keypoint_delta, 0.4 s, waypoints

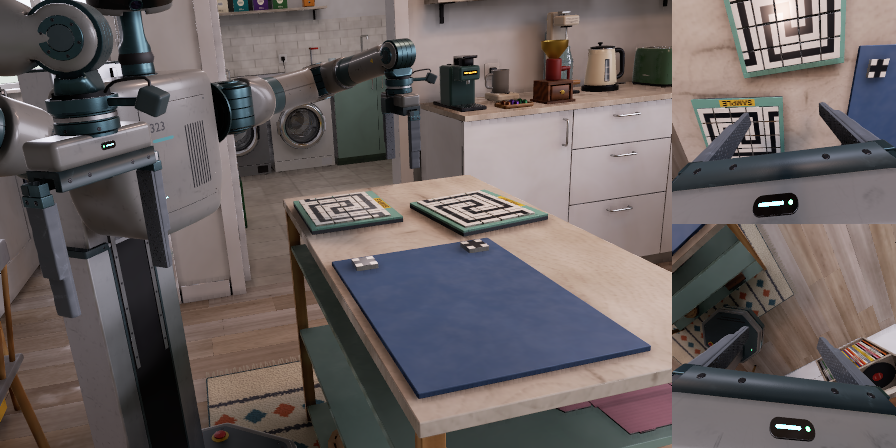R -262 251 624, 0 100 0, -45 0 -89, 128. L 146 335 1523, 0 100 0, 35 0 -94, 128. Base. Camera 509, -2 31 95, 100 7 0

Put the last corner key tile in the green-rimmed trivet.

R500500500 L500498500500501499500500499 B500500500
